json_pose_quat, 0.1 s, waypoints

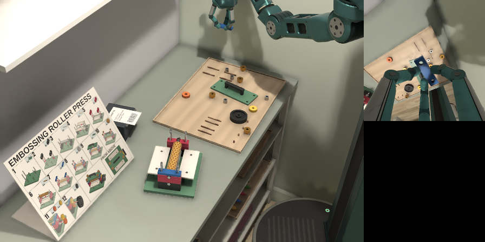R 463 -433 250, 0 0 -100, -99 -15 0, 24, tips 0 -18 152, 20 12 152, -16 9 151. Base. Camera 451 1415 1303, 7 -76 -65, -99 -10 1
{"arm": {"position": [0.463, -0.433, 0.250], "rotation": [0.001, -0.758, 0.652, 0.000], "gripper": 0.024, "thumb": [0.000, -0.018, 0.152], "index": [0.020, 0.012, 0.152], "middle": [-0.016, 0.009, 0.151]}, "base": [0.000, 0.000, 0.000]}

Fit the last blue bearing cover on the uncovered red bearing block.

{"arm": {"position": [0.463, -0.431, 0.249], "rotation": [0.001, -0.758, 0.652, -0.001], "gripper": 0.009, "thumb": [0.001, -0.014, 0.150], "index": [0.005, 0.004, 0.145], "middle": [-0.010, 0.010, 0.149]}, "base": [0.000, 0.000, 0.001]}
